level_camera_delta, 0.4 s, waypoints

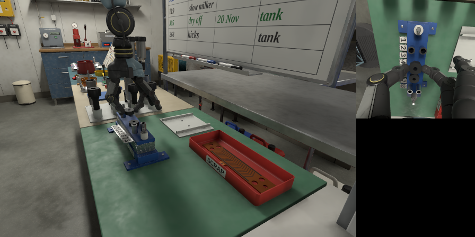R -173 251 672, 1 100 1, 88 -1 48, 29, tips 0 -28 175, 30 100 174, 0 24 178, -30 102 173. Base. Camera 380, 1 40 92, 100 -1 0

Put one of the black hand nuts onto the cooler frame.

R481476535500465500485t500510497i500495502m500483495r500496502 B500500500
